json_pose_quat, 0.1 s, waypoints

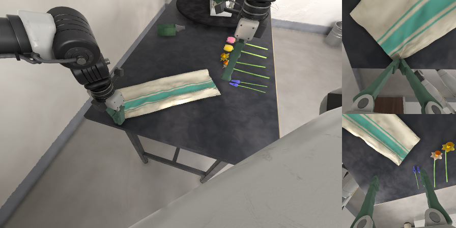R 480 -419 156, 0 0 -100, 59 -81 0, 124. L 541 12 14, 0 0 -100, -81 -59 0, 0. Camera 189 -32 505, 49 -25 -84, -45 -89 0
{"right": {"position": [0.480, -0.419, 0.156], "rotation": [0.001, -0.950, -0.311, -0.003], "gripper": 0.124}, "left": {"position": [0.541, 0.012, 0.014], "rotation": [0.000, 0.892, -0.451, -0.002], "gripper": 0.000}}

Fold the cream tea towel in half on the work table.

{"right": {"position": [0.480, -0.419, 0.155], "rotation": [0.000, -0.949, -0.315, 0.000]}, "left": {"position": [0.541, 0.012, 0.012], "rotation": [0.002, 0.895, -0.447, 0.000]}}
